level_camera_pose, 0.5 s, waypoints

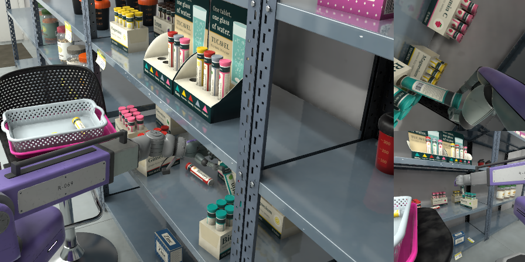R 104 749 1250, 79 21 -58, 59 0 81, 9, tips 16 24 122, 16 65 123, 7 32 72, -8 29 65, -17 31 57. Camera 982, 1 45 89, 100 -2 0
R526687563579521442559500581009t500500500i500500500m500500500r500500500l500500500

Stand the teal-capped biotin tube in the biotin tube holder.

R527689561579521442559499581000t500508498i501494499r500500498l501500501
